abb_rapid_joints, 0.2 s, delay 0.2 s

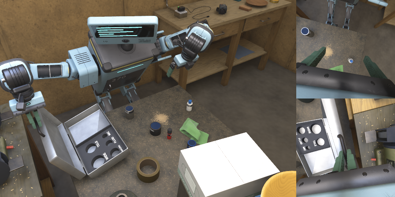R joints 14 111 48 80 106 -106 5, 472 -553 254, 18 0 -98, 1 -100 0, 10. L joints 163 23 -103 76 -36 115 -121, 464 133 263, -42 -1 -91, -1 100 -1, 110. Torso joints 256. Base. Camera 1248 -505 930, -66 39 -65, 51 86 0
T_ROB_R: MoveAbsJ [14.0,111.3,47.7,79.6,105.8,-105.8,5.4], vmax, fine, tool0;
T_ROB_R: g_MoveTo 9.6;
T_ROB_L: MoveAbsJ [163.1,22.9,-102.6,75.6,-36.0,114.8,-120.5], vmax, fine, tool0;
T_ROB_L: g_MoveTo 110.0;
Set_torso [255.8];
Set_base [0.0,0.0,0.0];

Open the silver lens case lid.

T_ROB_R: MoveAbsJ [13.9,110.5,47.1,79.4,105.0,-105.7,4.6], vmax, fine, tool0;
T_ROB_R: g_MoveTo 6.7;
